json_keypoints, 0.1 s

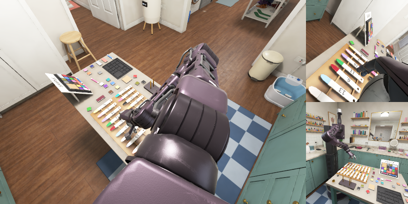R 306 -261 110, 4 4 -100, 96 -29 3, 81, tips 13 -11 103, 20 89 104, 5 90 105, -8 34 55, -18 33 50. Base. Head -64 56. Camera 82 -66 706, 24 -50 -83, -90 -44 0
{"arm": {"points": [301.4, -265.3, 230.3, 258.1, -246.2, 109.1, 354.3, -275.6, 111.8], "thumb": [12.7, -10.6, 103.2], "index": [19.7, 89.0, 104.3], "middle": [5.4, 89.6, 105.3], "ring": [-8.4, 33.8, 55.4], "little": [-18.0, 33.1, 49.7]}, "base": [0.0, 0.0, 0.000], "head": [-1.121, 0.976]}

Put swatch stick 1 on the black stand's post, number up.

{"arm": {"points": [301.4, -265.3, 220.1, 261.9, -247.3, 99.0, 350.5, -274.4, 101.5], "thumb": [12.7, 0.4, 104.2], "index": [19.7, 74.0, 105.3], "middle": [5.5, 77.6, 105.3], "little": [-17.8, 33.2, 49.7]}, "base": [0.0, 0.2, 0.000], "head": [-1.119, 0.976]}
